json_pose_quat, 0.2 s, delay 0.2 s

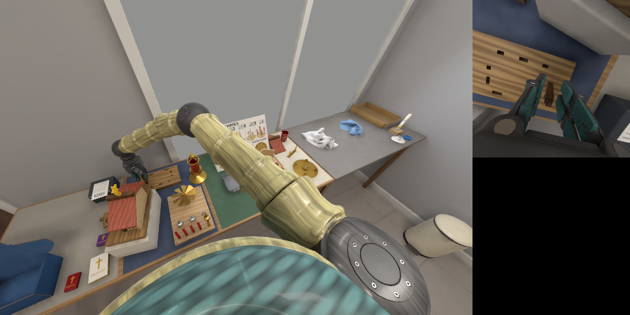R 886 154 78, 0 1 -100, 10 100 1, 30. Base. Camera 120 -41 825, 60 -35 -72, -50 -86 0
{"arm": {"position": [0.886, 0.154, 0.078], "rotation": [0.001, -0.048, -0.999, -0.005], "gripper": 0.030}, "base": [0.000, 0.000, 0.000]}

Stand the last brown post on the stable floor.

{"arm": {"position": [0.869, 0.134, 0.160], "rotation": [0.002, -0.048, -0.999, -0.005], "gripper": 0.036}, "base": [0.000, 0.000, -0.001]}
